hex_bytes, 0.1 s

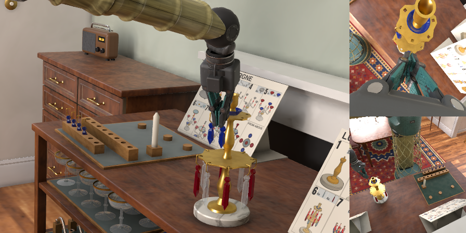R 135 356 1344, 12 94 31, 93 1 -38, 2. Base. Camera 657, 2 26 96, 100 -7 0

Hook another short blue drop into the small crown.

81480180E800800800FFF800800800
